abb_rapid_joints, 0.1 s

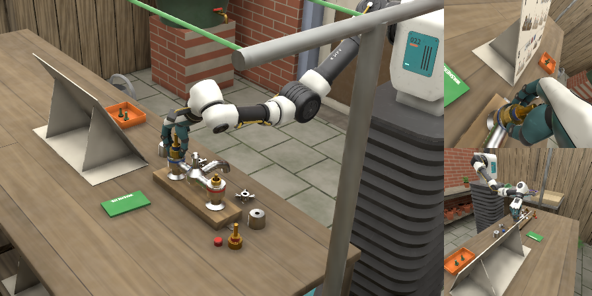R joints 46 10 59 -30 -97 77, 570 -420 118, 0 1 -100, 2 -100 -1, 29, tips 15 24 124, 23 69 125, 6 68 125, -10 42 56, -22 42 51. Torso joints 400. Base. Camera 1464 645 949, -61 -60 -51, -71 70 2
MoveAbsJ [45.8,9.7,58.7,-29.6,-97.5,76.7], vmax, fine, tool0;
g_MoveTo 29.3;
Set_thumb [14.9,24.3,124.4];
Set_index [23.5,68.9,125.3];
Set_middle [5.8,68.3,124.7];
Set_ring [-10.5,42.4,56.0];
Set_little [-22.0,41.6,50.8];
Set_torso [399.7];
Set_base [0.0,0.0,0.0];

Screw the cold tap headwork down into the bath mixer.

MoveAbsJ [54.8,8.5,41.9,-31.9,-102.2,95.8], vmax, fine, tool0;
g_MoveTo 15.0;
Set_thumb [15.9,30.3,123.4];
Set_index [23.5,65.9,124.3];
Set_middle [5.8,66.3,123.7];
Set_ring [-10.6,42.4,56.0];
Set_little [-21.5,41.3,51.3];
Set_base [0.1,0.1,0.0];
